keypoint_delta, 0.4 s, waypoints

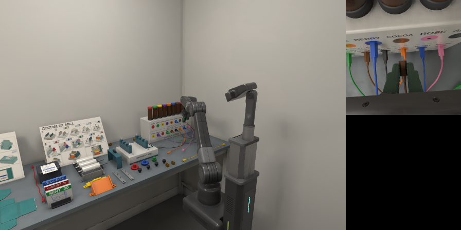R 97 576 1873, -28 89 36, 79 0 62, 12. Base. Camera 732, 0 27 96, 100 1 0

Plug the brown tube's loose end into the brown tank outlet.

R479501524510500510491500495 B500500500
